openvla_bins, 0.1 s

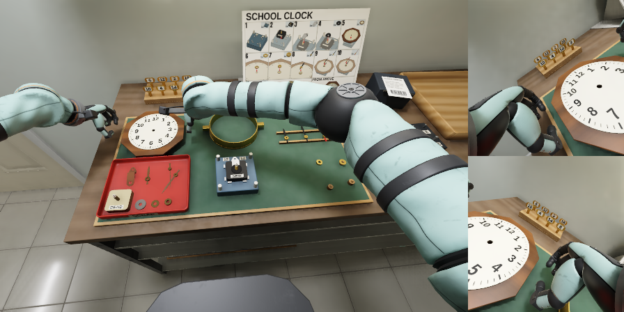R -141 -96 640, -26 62 74, -9 -78 62, 18, tips 14 19 90, 14 61 92, 5 37 62. L -360 -80 625, 24 59 77, 9 78 -62, 18, tips 14 -18 90, 14 -61 91, 5 -37 62. Base. Head -5 46. Camera 521, 1 -58 -81

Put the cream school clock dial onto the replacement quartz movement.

128 130 132 128 128 128 55 128 128 128 128 128 128 128 128 128 128 130 132 128 128 128 58 128 128 128 128 128 128 128 128 128 128 128 128 128 128
